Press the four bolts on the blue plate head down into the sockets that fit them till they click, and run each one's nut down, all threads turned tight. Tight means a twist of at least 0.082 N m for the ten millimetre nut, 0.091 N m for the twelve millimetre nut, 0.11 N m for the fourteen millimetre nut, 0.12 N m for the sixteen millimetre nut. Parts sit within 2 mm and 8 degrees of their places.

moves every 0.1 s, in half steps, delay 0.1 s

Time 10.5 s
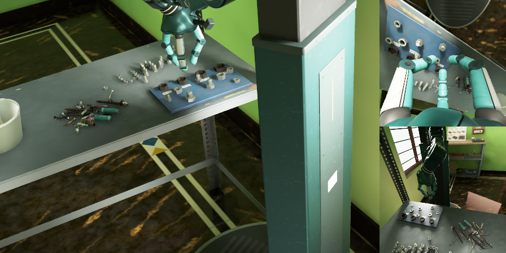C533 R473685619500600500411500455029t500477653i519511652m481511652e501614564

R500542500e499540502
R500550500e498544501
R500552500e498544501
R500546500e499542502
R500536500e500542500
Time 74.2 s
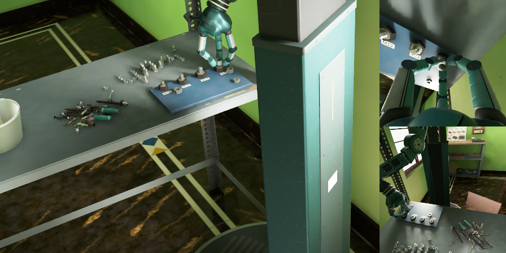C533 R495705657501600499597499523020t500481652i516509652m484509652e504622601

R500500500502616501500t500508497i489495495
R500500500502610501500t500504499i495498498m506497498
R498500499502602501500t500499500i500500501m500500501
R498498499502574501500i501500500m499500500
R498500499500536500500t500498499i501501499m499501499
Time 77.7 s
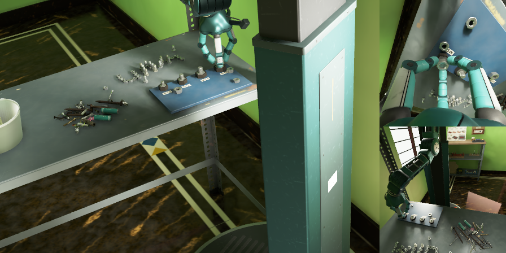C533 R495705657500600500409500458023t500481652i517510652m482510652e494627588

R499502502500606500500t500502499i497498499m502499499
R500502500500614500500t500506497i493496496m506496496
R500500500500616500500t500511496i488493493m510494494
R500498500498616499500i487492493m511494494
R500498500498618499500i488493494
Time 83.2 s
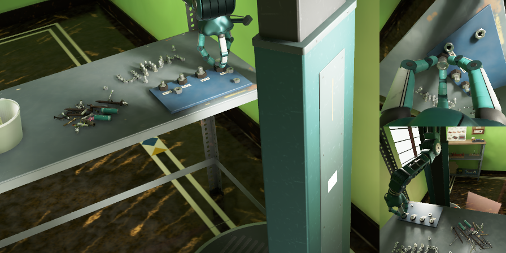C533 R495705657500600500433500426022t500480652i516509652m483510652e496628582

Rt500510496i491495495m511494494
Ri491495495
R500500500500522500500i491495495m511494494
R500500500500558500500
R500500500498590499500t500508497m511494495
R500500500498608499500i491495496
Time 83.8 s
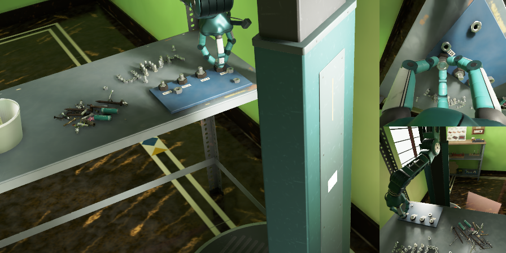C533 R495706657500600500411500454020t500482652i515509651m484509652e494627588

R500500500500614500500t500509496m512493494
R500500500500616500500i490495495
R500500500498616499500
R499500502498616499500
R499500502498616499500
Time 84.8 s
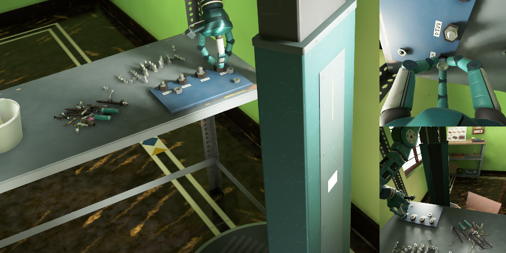C533 R495706657501600500503500600020t500482652i516509651m484509652e497610621

R502500501502616501500
R502500501502616501500
R502500501502616501500
R502500501502616501500
R502500501502616501500
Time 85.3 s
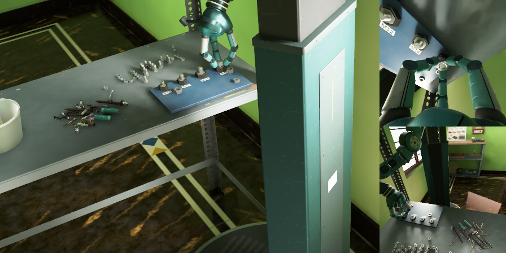C533 R495706657500600499588500548020t500482652i516509651m484509652e504619607

R500500500502616499500
R500500500502616499500
R500500500502616499500
R501500498502616499500i490496496m513494494
R501500498502616499500i490496496m513494494
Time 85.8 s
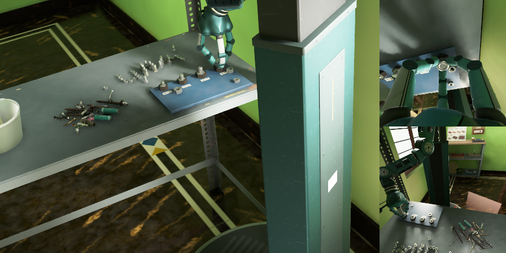C533 R495706657501600499586499448020t500482652i516509651m484509652e502627586

R501500498500610500500t500505498i495498498m506497497
R501500498500598500500t500501500i500500499m499500500
R500500500502568499500t500499500i501500500
R500500500502508499500t500498500i501501500m499501500
R501502498500452500500i502501500m499501500
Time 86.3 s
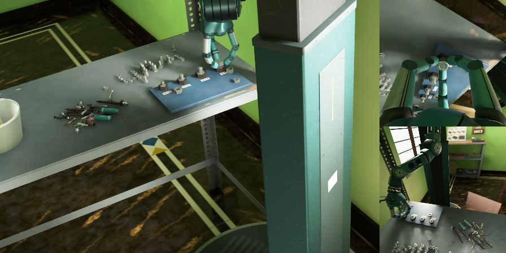C533 R495706657500600500536500407023t500480652i517510652m483510652e500629577

R500502500498414499500t500497500i502501500m498501500
R499500502500398500500t500495500i504502500m495503500
R499498502499390502500t500495500i504502501
R499498502499386502500
R501498502500384500500t500499500i502501501
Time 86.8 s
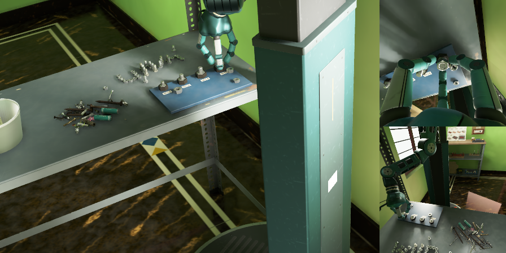C533 R495706657501600500595499469034t500474652i521512652m478513652e503626590

R501500502500384500500i502501500
R500500500498384501500
R500500500498384501500
R500498500500384500500
R498498501500384500500
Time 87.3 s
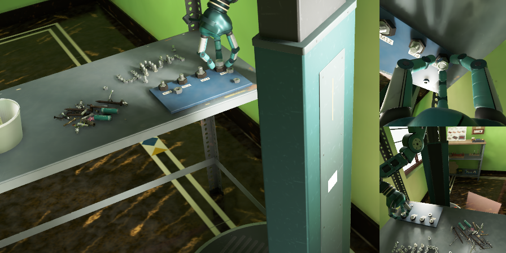C533 R495706657500600500574500567036t500474652i523513652m477513652e503617610

R498498501498384499500
R498498501498384499500
R498500499500384500500
R501500498500384500500
R501500498500384500500
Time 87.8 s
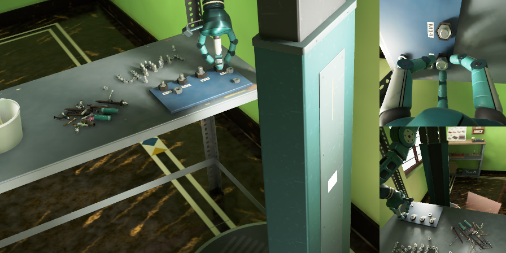C533 R495706657500600500479500598036t500474652i523513652m477513652e495610620

R499500498500386500500
R498500499501386498500
R500500500501384498500
R500500500501384498500
R501500498500384500500
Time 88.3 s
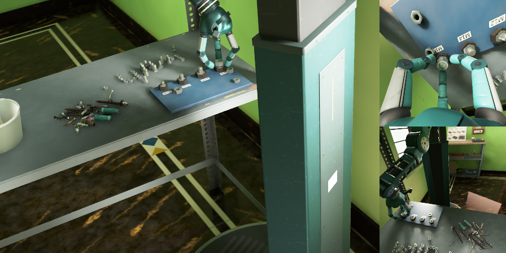C533 R495706657500600500405500532036t500474652i523513652m477513652e491620605

R501500498500384500500
R501500498500384500500
R501500498500384500500
R501500498502388501500t500503500i498499500m502499500
R501500498502402501500t500505500i493496500m507496500
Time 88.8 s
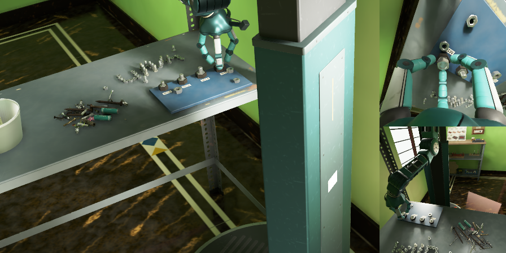C533 R495706657500600499425499434035t500474652i523513652m478513652e495628585

R501500498502428501500t500505500i491495500m504498500
R500502500500492500500t500505500i496498500m504498500
R500502500500558500500t500505500i496498500m504497500
R499502502500598500500t500501499i498499499m502499499
R499500502500612500500t500504498i493496497m506497497
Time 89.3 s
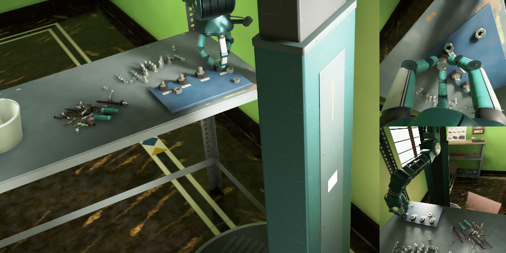C533 R495706657499600500420499440022t500481653i517510653m483510653e495627586

R499500502501616498500t500507496i488493494m510494494
R499500502501616498500t500509496i487492493m512493494
R499498502498618499500
R501498502498616501500m510494495
R501498502498616499500
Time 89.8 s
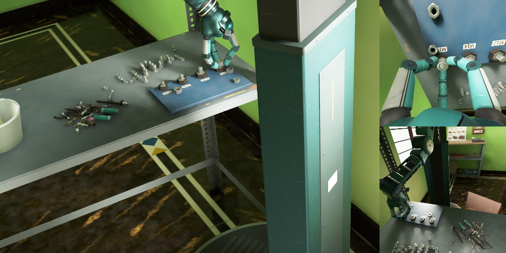C533 R495706657500600500408500539020t500481652i516509652m484509652e491620606

R501498502500618500500
R502498501500618500500
R502498501499618502500
R502498501499616502500
R502498501499616502500
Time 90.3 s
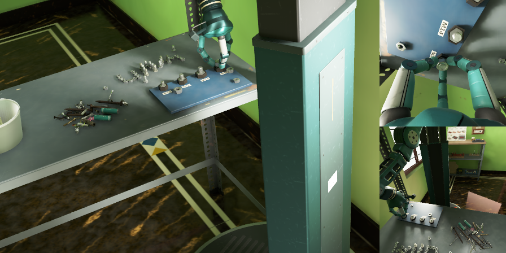C533 R495706657501600501487500599020t500481652i516509652m484509652e496610621

R502498501499618502500
R502498501499618502500
R502498501499618502500
R500498500502618501500
R500498500502618501500
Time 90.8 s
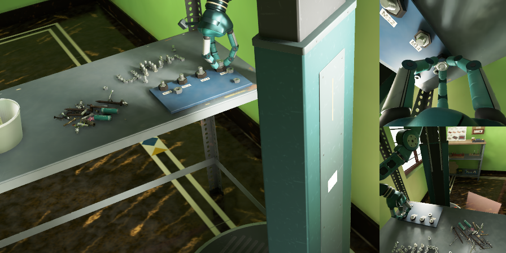C533 R495706657501600499579500561020t500481652i515509652m484509652e503617610

R500498500502618501500
R500498500502618501500
R500498500504616501500
R500498500504618501500
R500498500502616501500t500506497i491494495m508496496
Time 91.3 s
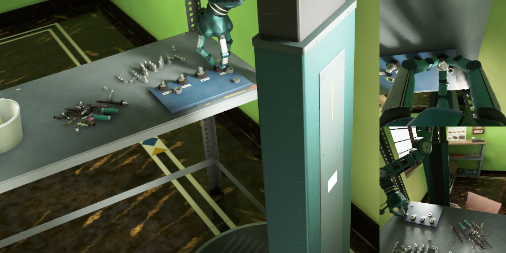C533 R495707657501600499593499463020t500481652i515509652m484509652e503626589

R500500500502610501500t500502499i497498499m503499499
R500498500504596499500t500499500i501500500m499500500
R500498500504562499500t500499500i501501500m499501500
Rt500498500i502501500m498501500
Rt500498500i502501500m498501500
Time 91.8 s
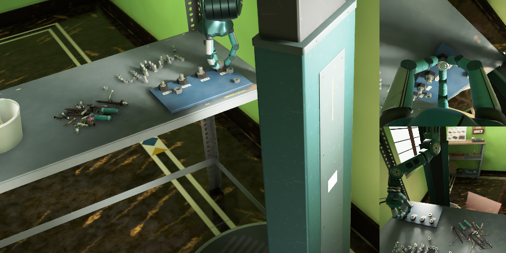C533 R495706657500600500549500413024t500479652i517510652m482510652e500629579

Rt500495500i505503500m496502500
R499500502500500500500m496502500
hold
R500500500500486500500
R501500498500458500500
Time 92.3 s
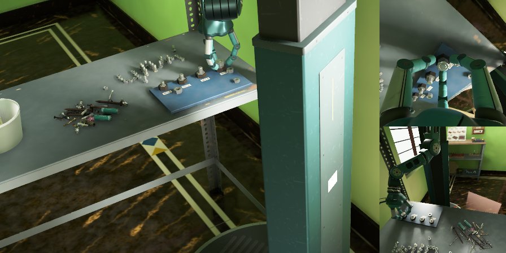C533 R495706657500600500552500415034t500474652i522513653m478513652e500629579

R500500500500428500500
R502500501500404500500
R501498502500390500500
R499498502499386502500
R499500502498384501500
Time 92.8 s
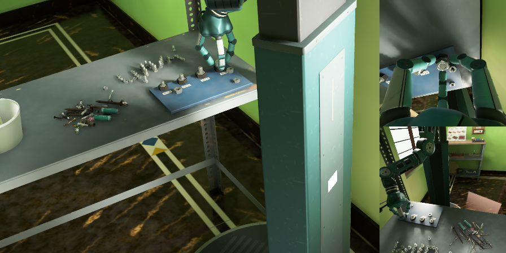C533 R495706657501600500598500482035t500474652i522513653m478513652e503626592

R500500500498384499500
R499498502500384500500
R500498500500384500500
R499498502498384499500
R498500499498384499500
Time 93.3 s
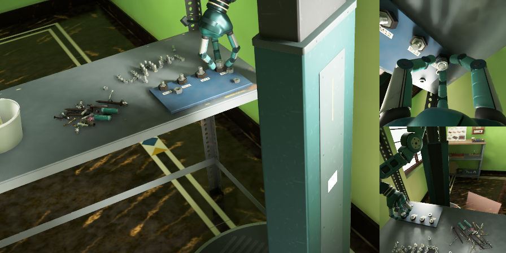C533 R495707657501600501565499576035t500474652i522513653m478513652e503616613

R498498499498384499500
R498500499498384499500
R498498501500384500500
R498498499500384500500
R501500498498384499500
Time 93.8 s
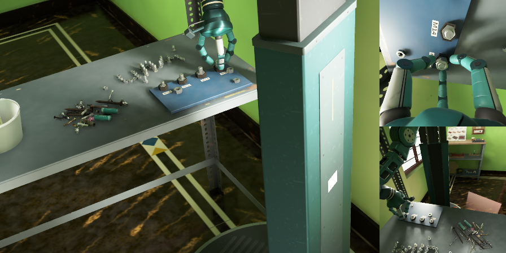C533 R495706657500600500467500594035t500474652i522513653m478513652e494611620

R501500498500384500500
R500500500500386500500
R499500498501386498500
R498500499501384498500
R501502498500384500500
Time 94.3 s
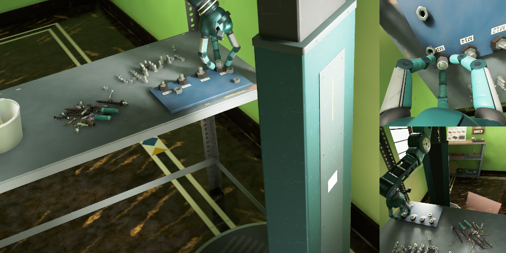C533 R495706657500600500402500519035t500474652i522513653m478513652e491621602

R501500498500384500500
R501500498500384500500
R501500498502384501500
R501502498502384501500
R501500498502396501500t500504501i496497500m504498501
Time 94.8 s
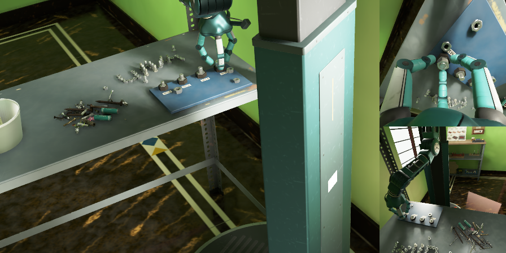C533 R495706657500600499434500425035t500474652i522513653m478513652e496628583

R500500500500412500500t500510501m508495501
R500500500500460500500t500507500m504498500
R501502498500528500500t500506500i495497500m505497500
R501502498499580502500t500501499i495497500
R500500500500606500500t500505498i497498498m505497498
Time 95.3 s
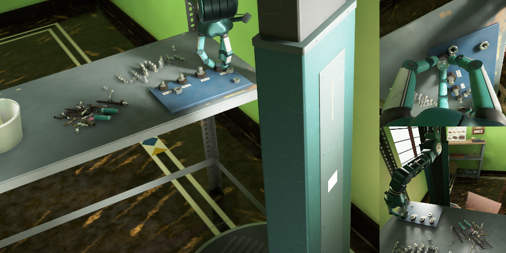C533 R495706657500600499443499418022t500481653i517510653m484509653e496628581

R500500500501614498500t500509496i493496496m509495495
R500500500501616498500t500513494i489494493m513492492
R500500500500616500500t500512495
R500498500500616500500
R500498500498616499500i490494495
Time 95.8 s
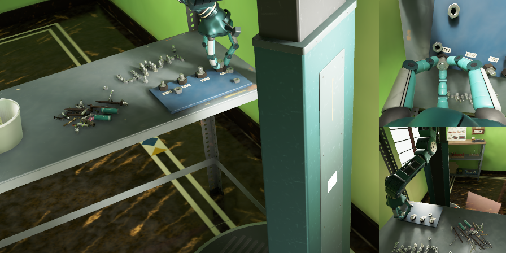C533 R495707657500600501400500507020t500482653i516509652m484509653e491623599

R500498500498616499500m513492493
R500498500500616500500
R500498500500616500500
R500498500500616500500
R500498500500616500500
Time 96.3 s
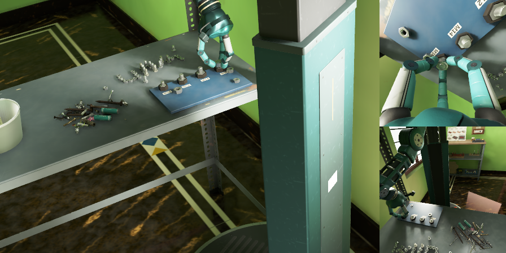C533 R495707657500600501456500590020t500482653i516509652m484509653e493611619

R500498500499616502500
R500498500499616502500
R500498500499616502500
R500498500500616500500
R498500499500616500500t500510495i492495496m512492493
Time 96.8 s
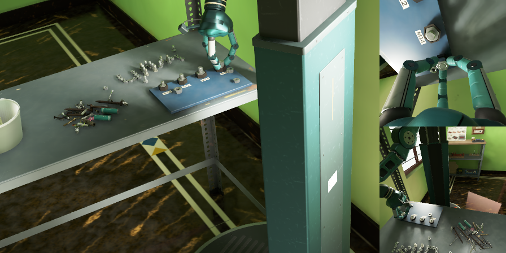C533 R495707657501600500555500583020t500482653i516509652m484509653e502614616

R498500499502616501500m512492493
R500500500502616501500m512492493
R500498500502616501500m512492493
R500498500502616501500t500511495i491495496m512491493
R500500500502616501500t500510495i492495496m512491493
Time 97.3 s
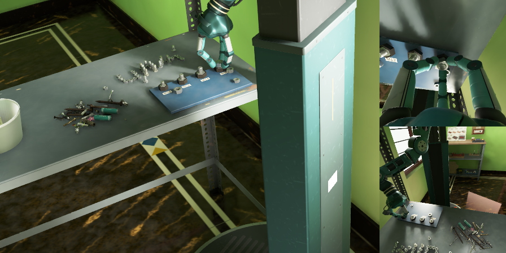C533 R495707657501600500600499494020t500482652i516509651m484509653e503624595

R500500500502614501500t500506498i496497498m507495497
R500500500502606501500t500501500i499500500m501499500
R500498500502564501500t500499500i501501500m499501500
R500498500500484500500t500498500i502501500m498501500
R500500500500420500500t500498500i502501500m498501500
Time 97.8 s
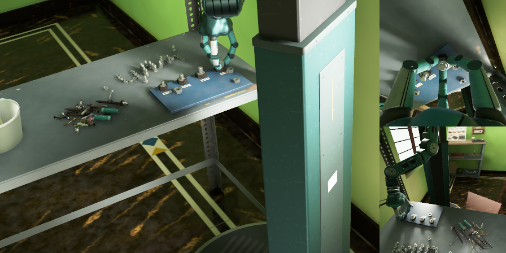C533 R495706657501600500579499438023t500480653i518510652m483510653e501628584

R499502502499392502500t500497500i502501500m497502500
R500502500499386502500t500495500i504503500m495503500
R500500500498382499500
R498498499498382499500
R498498499498384499500i502501501
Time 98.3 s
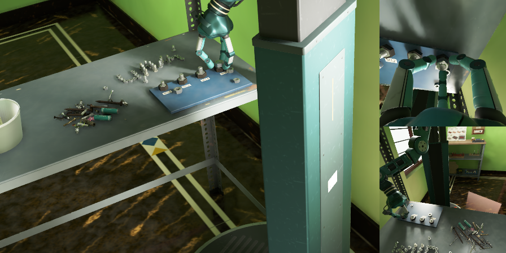C533 R495707657501600501594499534034t500475653i522512652m478513653e504621603

R500498500498384499500
R500500500498386499500
R499498502498384501500
R498498499498384501500
R498498499500384500500
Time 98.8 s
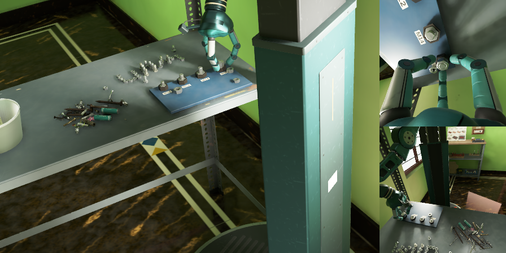C533 R495707657500600500518500598035t500474653i523513653m477513653e499609622

R499500498500384500500
R499500498500384500500
R498498499500384500500
R499500498501384498500
R500500500501386498500
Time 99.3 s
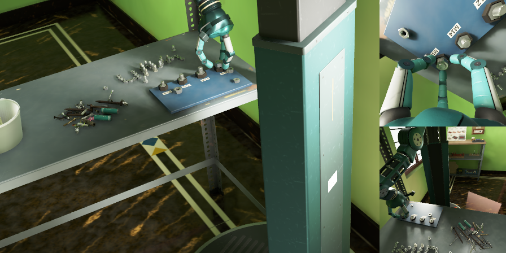C533 R495706657500600500424500565035t500474653i523513653m477513653e491616612

R501502498500386500500
R500500500500384500500
R501500498500384500500
R501500498500384500500
R501502498502384501500
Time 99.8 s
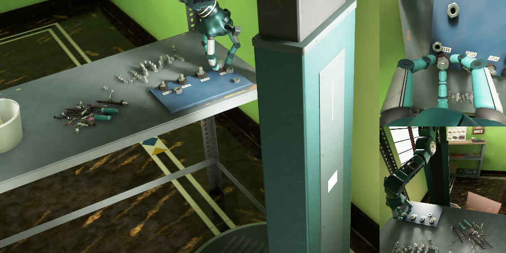C533 R495707657500600499405499467035t500474653i523513653m477513653e493626592

R501500498502384501500
R501500498502390501500t500506500i495497500m505497500
R500500500502400501500
R500500500500414500500t500506500i495497500
R502500501500448500500t500501500i495497500m505497500
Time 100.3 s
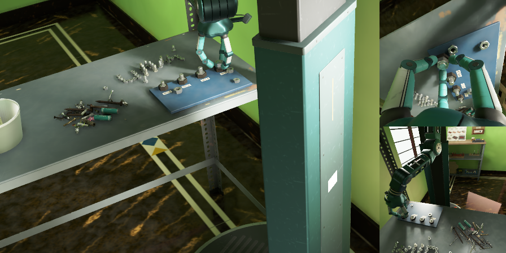C533 R495707657500600499470499405026t500479653i519511653m482511653e498629578

R502500501502480501500t500503499i497498499m503498499
Rt500506497i493496496m507496496
R500500500500500500500
R500500500500504500500t500507497i492495496m507496496
R500500500500522500500t500510496i488493494m511494494
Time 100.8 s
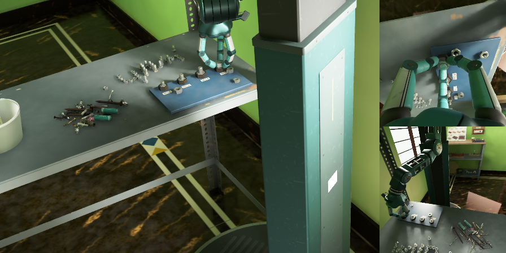C533 R495707657500600500478500402021t500482652i517510652m484509652e498629577

R501500498500548500500m512493494
R500500500498576499500
R498500499498596499500t500512494i485491491m514492492
R498500499500606500500t500509495i487493493m511494494
R498500499502608499500t500510495i486492492m512493493
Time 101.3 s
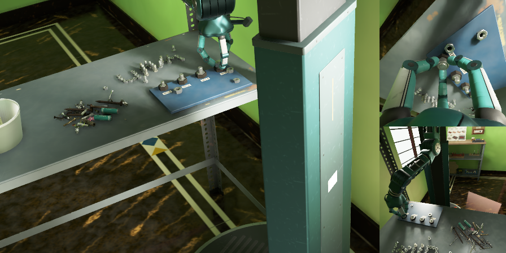C533 R495707657500600500421499438020t500482652i516509652m485509651e495627585

R500500500501608498500t500511495i485492492m514492493
R500498500500608500500t500510496i488493494m512494494
R500498500499606502500t500512495i486492493m514492493
R499500502500604500500t500514493i483490490m517490490
R499500502498600499500m518490489
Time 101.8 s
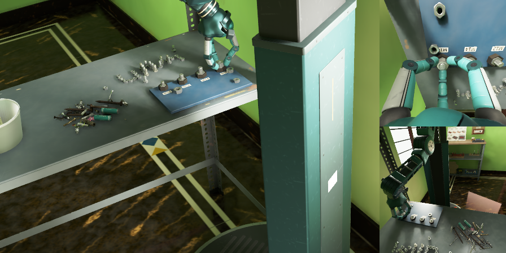C533 R495707657500600500404500528021t500482652i516509652m483510652e491621603

R499498502498596499500t500513494i484491491m516491491
R499498502500592500500t500514493i483490490m517490490
R499498502500586500500m516491491
R500498500500568500500i483490490
R500498500500548500500t500512495i485491492m514492493
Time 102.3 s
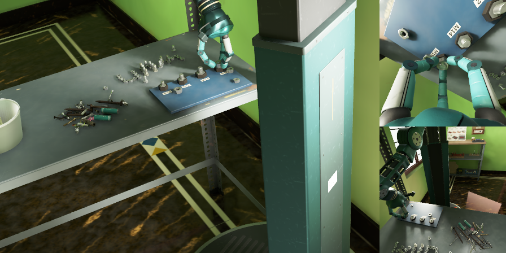C533 R495707657500600500450500586021t500482652i517510652m484509652e493611619

R498498499500528500500t500504498i494496497m505497497
R498498501500510500500t500499500i499499500m499500500
R498500501500480500500t500499500i500500499
R498500501500450500500t500499500m499501500
R498500499500420500500t500499499i501501499m498501499
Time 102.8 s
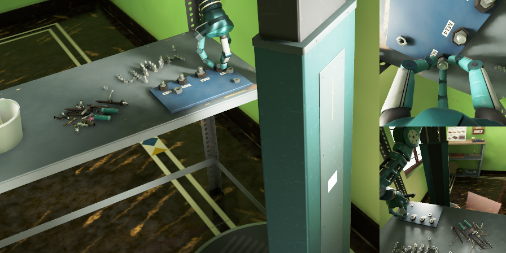C533 R495707657500600500446501584025t500479653i518511652m482510652e492612618

R500500500502398501500t500495500i504502500m496502500
R501500498502386501500t500494499m496502500
R501500498500386500500t500496501
R501500498501402498500t500498500
R500500500501424498500
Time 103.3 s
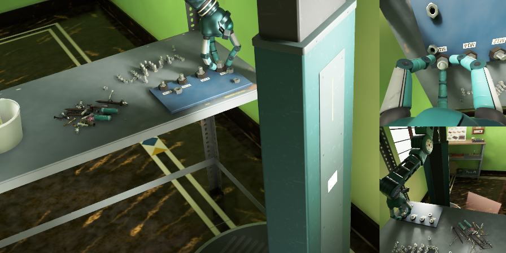C533 R495706657500600500400500506034t500474653i522513652m478513652e491623599

R500502500500454500500
Rm499500500
R500500500
hold
hold
R501496498
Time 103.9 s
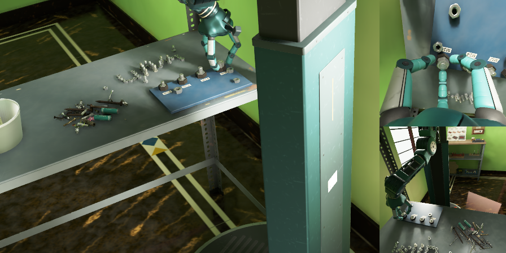C533 R495707657500600500401500485035t500474652i522513652m478513652e492624595

R501490498500500500500
R501480498500494500500
R503474497500486500500t500497500i503502500m497502500
R504476495500476500500t500493500i507504500m494504500
R507482491500470500500
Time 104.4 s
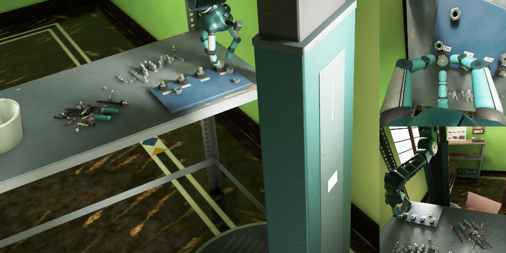C533 R495702656500600500403500476041t500471652i524514652m475514652e493626591

R510492488500466500500
R510498486500464500500
R510500486500464500500
R510500486500466500500
R510500486500466500500
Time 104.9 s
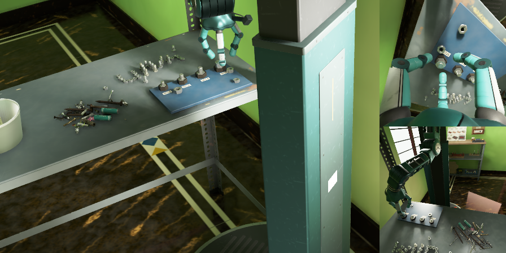C533 R498701653500600500415500447050t500467652i529517652m471516652e496628581

R510500486502466501500
R508500486502464501500
R508500488500466500500
R507500491500472500500
R504500495500480500500
